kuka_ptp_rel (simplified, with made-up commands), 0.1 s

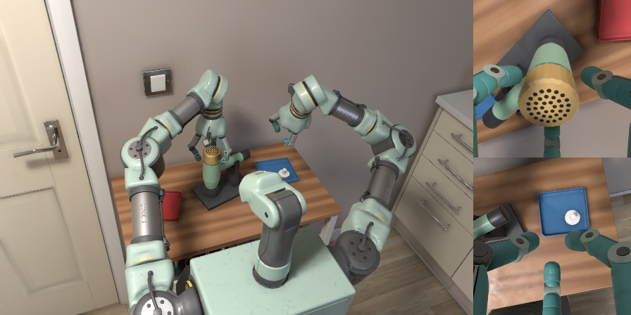R joints 105 52 -69 113 -145 134 -39, 509 -286 1067, 47 -6 -88, -61 -74 -27, 30, tips 0 -23 146, 20 11 147, -20 11 147. L joints 105 -4 -82 56 -129 131 107, 548 -61 1004, 0 -1 -100, -4 100 -1, 64, tips 0 40 146, 35 -20 146, -35 -20 146. Torso joints 249. Base. Camera -346 254 1821, 69 -31 -66, -36 -93 6

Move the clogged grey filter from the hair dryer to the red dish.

R: GRIP(29.8)
L: PTP_REL {A1 0.66, A2 -0.02, A3 -1.46, A4 -0.38, A5 2.11, A6 -1.31, A7 -11.30}
L: GRIP(64.5)
